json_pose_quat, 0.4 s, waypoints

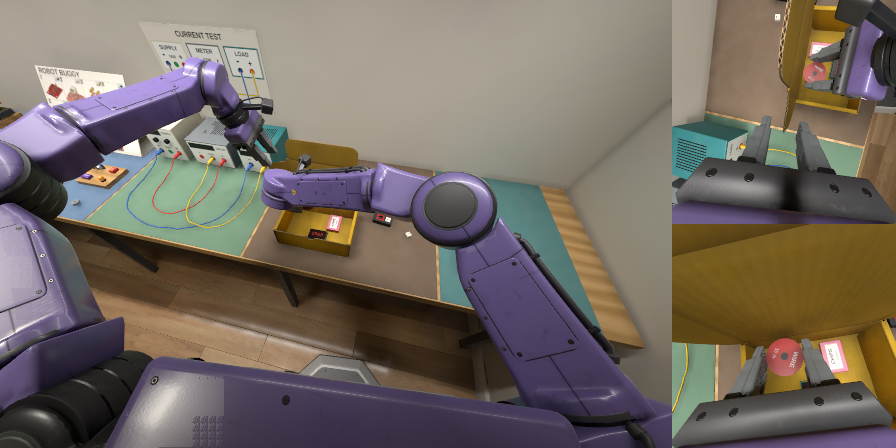R 581 151 954, 61 -7 -79, -11 -99 0, 48. L 622 258 1072, 19 -30 -94, -97 11 -23, 36. Base. Camera 123 9 1462, 59 7 -80, 12 -99 0
{"right": {"position": [0.581, 0.151, 0.954], "rotation": [0.020, 0.945, -0.053, 0.323], "gripper": 0.048}, "left": {"position": [0.622, 0.258, 1.072], "rotation": [0.029, 0.644, -0.743, 0.177], "gripper": 0.036}, "base": [0.000, 0.000, 0.000]}

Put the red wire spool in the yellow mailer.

{"right": {"position": [0.581, 0.151, 0.894], "gripper": 0.043}, "left": {"position": [0.622, 0.257, 1.072]}}
